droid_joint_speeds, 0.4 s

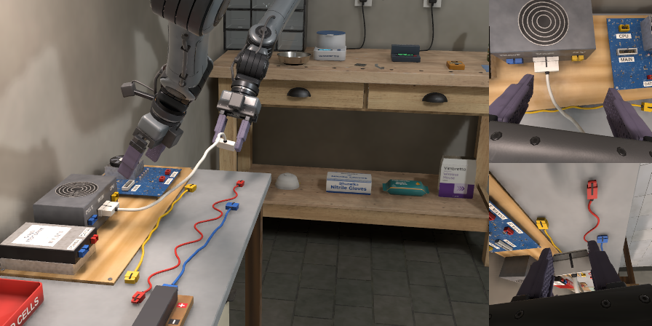R joints 22 48 -88 104 -11 -20 13, 246 -82 104, 16 56 -81, -99 5 -16, 46. L joints 21 51 -84 108 8 -51 -107, 357 183 134, 51 -10 -85, -16 -99 3, 94. Torso joints 703. Base. Camera -165 1339 562, 24 -92 -33, -97 -25 0

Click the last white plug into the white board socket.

[0.00, 0.00, 0.00, 0.00, 0.00, 0.00, 0.00, 0.62, 0.12, 0.11, -0.32, 0.26, 0.22, 0.58, -0.87, 0.00, 0.000, 0.000, 0.000, 0.000]
